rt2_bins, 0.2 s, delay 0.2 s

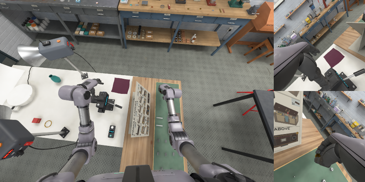R 528 -256 90, 0 0 -100, 93 37 0, 10, tips 15 33 125, 21 58 126, 5 58 125, -11 40 60, -27 38 55. L 481 270 319, 0 0 -100, -94 34 0, 96, tips 15 12 123, 26 -105 124, 5 -106 125, -16 -106 122, -40 -102 103. Base. Head -3 69. Camera 216 -3 939, 36 -2 -93, -5 -100 0

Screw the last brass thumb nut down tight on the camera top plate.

0 103 120 131 127 129 175 255 128 128 128 128 127 127 128 128 128 128 129 127 128 129 127 128 128 128 128 128 128 0 128 128 128 128 128 128 128 128 128 128 128 128 128 128 128 128 128 128 128 128
